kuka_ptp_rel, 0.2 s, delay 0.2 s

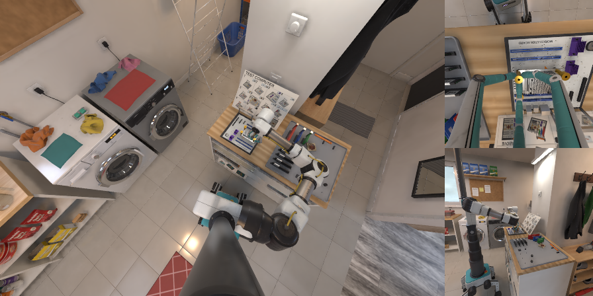R joints 68 27 -75 108 72 -99 32, 537 -34 81, 0 0 -100, 72 69 0, 13, tips 0 -13 199, 12 6 199, -11 8 198. Torso joints 423. Base. Camera 36 15 1063, 33 14 -93, 37 -93 0

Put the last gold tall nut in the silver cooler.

PTP_REL {A1 0.23, A2 0.19, A3 -0.24, A4 -0.02, A5 0.38, A6 0.22, A7 22.14}
GRIP(0.1)
